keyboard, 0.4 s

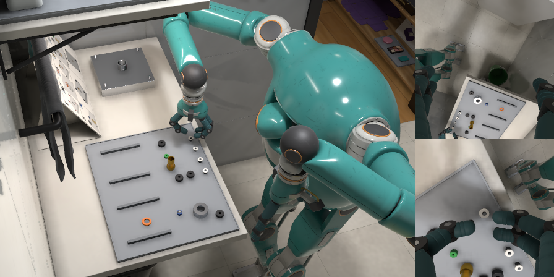R 30 1310 1221, 1 100 1, 99 -1 -13, 20, tips 0 -20 130, 12 17 131, -12 17 131. L 222 1030 727, 1 100 0, -76 1 -65, 126, tips 0 75 145, 12 -74 147, -12 -74 147. Base. Camera 1350, 5 74 68, 100 -6 0

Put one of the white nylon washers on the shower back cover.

R> a2 f23 w1 x2 thumb 0 1 -1 index 0 1 0 middle 0 1 0
